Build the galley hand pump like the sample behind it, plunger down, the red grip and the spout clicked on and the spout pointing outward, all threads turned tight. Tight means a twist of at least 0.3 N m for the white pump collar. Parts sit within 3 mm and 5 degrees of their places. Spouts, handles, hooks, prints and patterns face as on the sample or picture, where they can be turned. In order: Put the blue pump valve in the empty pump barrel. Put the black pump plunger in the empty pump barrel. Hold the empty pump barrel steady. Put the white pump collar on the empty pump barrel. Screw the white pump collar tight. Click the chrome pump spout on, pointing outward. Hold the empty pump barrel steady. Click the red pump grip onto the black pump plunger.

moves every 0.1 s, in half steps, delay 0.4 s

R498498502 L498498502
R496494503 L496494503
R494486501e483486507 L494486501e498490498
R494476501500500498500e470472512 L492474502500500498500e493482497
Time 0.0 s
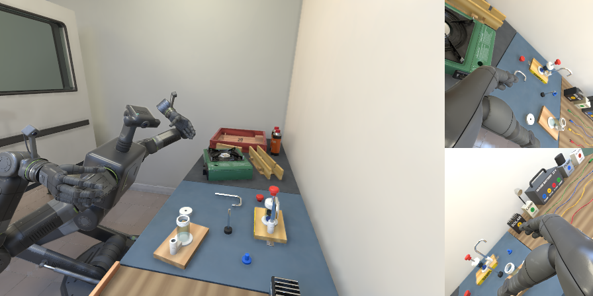C518 R422567375589522541542500409096t515488623i521606624m504606625r487607622l472604602e338627363 L458560496513530405411462476096t515512623i521394624m504394625r487393622l472396602e443585594

R492466502e464460513 L492464502e488472500
R493460504500500498500e469452508 L492460502500500498500e487468498
R496450501e472442502 L496450503e487462495
R496446501e470436502 L496446503e483456495
R496450501e470436502 L496450501e480456500
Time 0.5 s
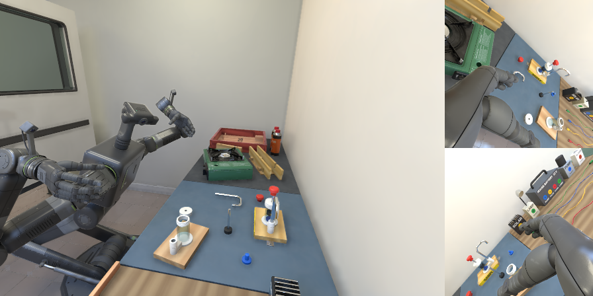C518 R422563375589522541542500409096t515488623i521606624m504606625r487607622l472604602e335624364 L457556496513530405411462476096t515512623i521394624m504394625r487393622l472396602e443583594

R496456503e472442504 L498458502e480462502
R500456502e476444501 L500456502e480460502
R500456502e476442501 L500456502e480460502
R500450502e475436499 L500452502e480456500
R500450502e475434499 L500452502e480456500
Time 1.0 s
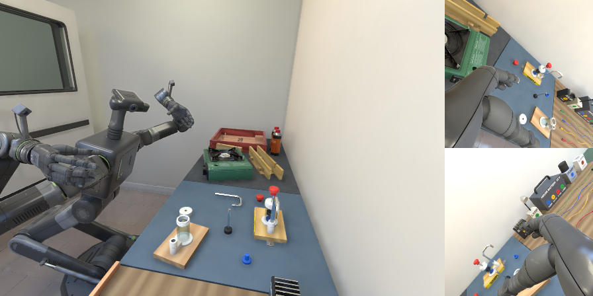C518 R421552375589521541542500409096t515488623i521606624m504606625r487607622l472604602e328610365 L456544496513529405410463476096t515512623i521394624m504394625r487393622l472396602e439573593

R500450502e477434498 L500450502e480456500
R500450502e477436498 L500452502e482456500
R502450502e479434498 L502452502e484456499
R503458504e481442498 L502458502e485462499
R502456502e483442497 L504458501e485460499
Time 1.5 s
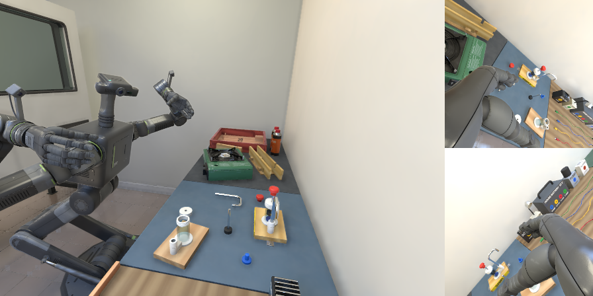C518 R421540375589521541542500409096t515488623i521606624m504606625r487607622l472604602e322594365 L456532496513529405410463476096t515512623i521394624m504394625r487393622l472396602e434563593

R502456502e483442497 L502456502e485460499
R502454502e483438497 L502456502e485458499
R503452504e483436497 L503454504e487460498
R503454504e485438497 L505458503e487460498
R504452501e485436497 L505454503e489458496
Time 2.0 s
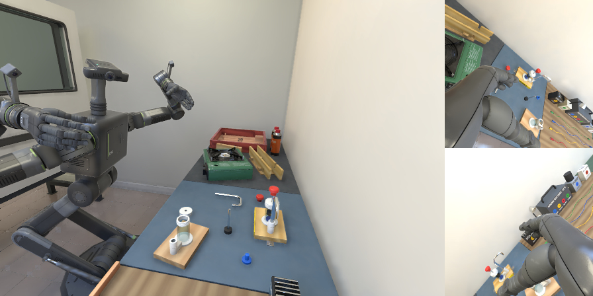C518 R421528375589521541542500409096t515488623i521606624m504606625r487607622l472604602e317579365 L456521496513529405410463476096t515512623i521394624m504394625r487393622l472396602e430552593

R504452501e485436499 L504454501e489456496
R504452501e485434499 L504452501e491456496
R504456501e485438499 L505458503e491460498
R504460501e487444498 L505462503500500502500e493464497
R504458501500500502500e488442500 L505460503e493464497
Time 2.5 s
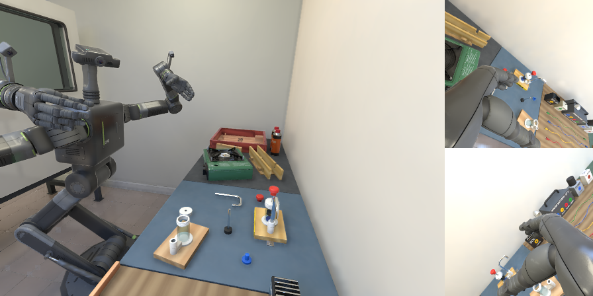C518 R421517375589521541542500409096t515488623i521606624m504606625r487607622l472604602e313563364 L456510496513530405410463476096t515512623i521394624m504394625r487393622l472396602e427542593

R505452503e488432500 L504452501e496458493
R505454503e486432501 L504456501e497460495
R505458503e484438503 L504460501e499466494
R504466501e483444507 L505470503e497472496
R504474501e480450510 L505476503e497478496
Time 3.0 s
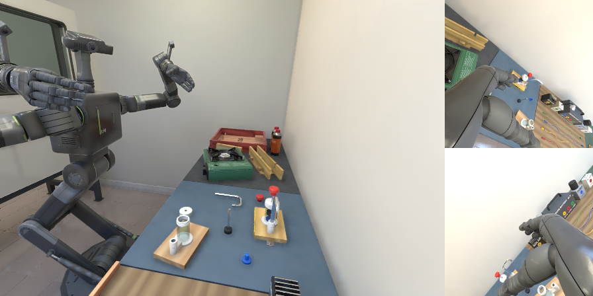C518 R421507375589522541542500409096t515488623i521606624m504606625r487607622l472604602e310548364 L457499496513530405411462476096t515512623i521394624m504394625r487393622l472396602e425532592

Re484464509 L505486503e501490496
R503494504
hold
hold
hold
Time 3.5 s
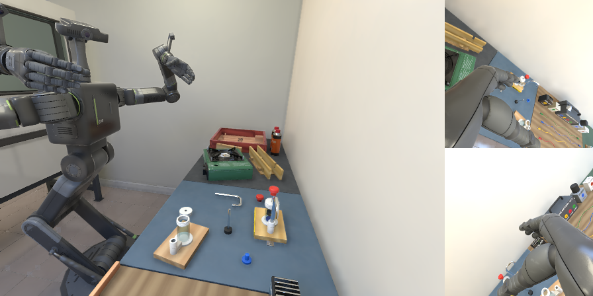C518 R422498375589522541542500409096t515488623i521606624m504606625r487607622l472604602e306533365 L457491496513530405411462476096t515512623i521394624m504394625r487393622l472396602e424524591

hold
hold
B503495495
B508485483
B514473470
L509502486500500502500 B519462458
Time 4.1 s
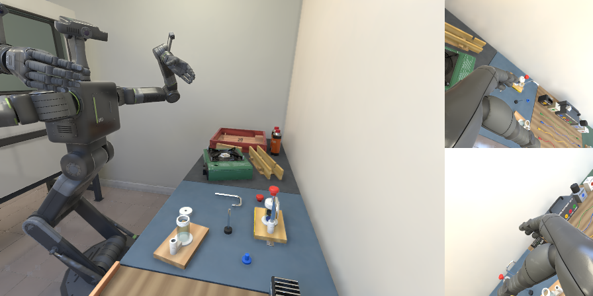C518 R422498375589522541542500409096t515488623i521606624m504606625r487607622l472604602e305531366 L457491496513530405411462476096t515512623i521394624m504394625r487393622l472396602e424524590

B524453449
B527447442
B527445439
B526445440
B524449444
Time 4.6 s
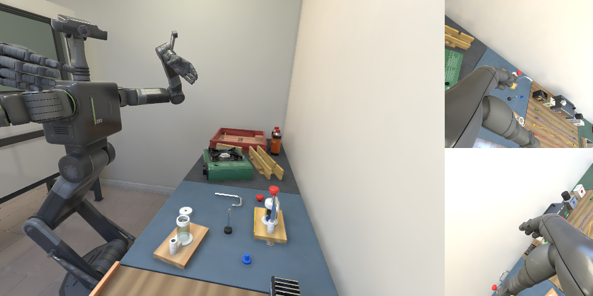C518 R418497361592522533534500406096t515488623i521606624m504606625r487607622l472604602e301531359 L463491479505529405409462483096t515512623i521394624m504394625r487393622l472396602e438524573

B521457452
B517466462
B512477475
B506489488
hold
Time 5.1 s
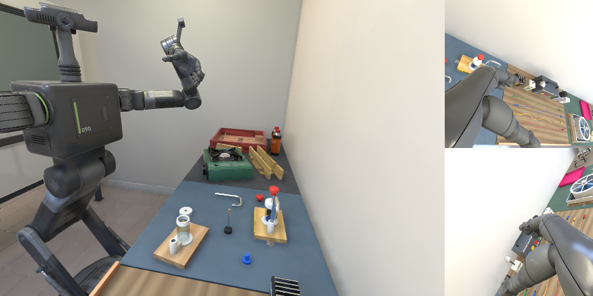C518 R401498318597522513513501401096t515488623i521606624m504606625r487607622l472604602e286531344 L471491423484530406408462503096t515512623i521394624m504394625r487393622l472396602e467524524

hold
hold
hold
hold
hold
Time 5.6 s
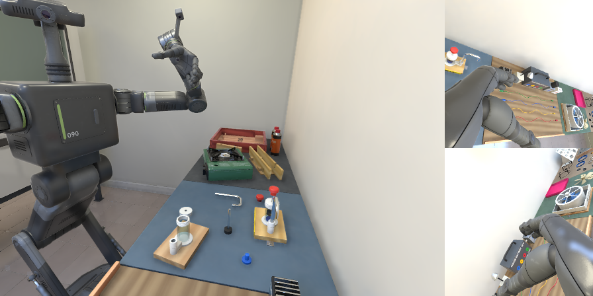C518 R392498304597522505505500400096t515488623i521606624m504606625r487607622l472604602e280531339 L470491403476530407408462511096t515512623i521394624m504394625r487393622l472396602e474524504

hold
hold
hold
hold
hold
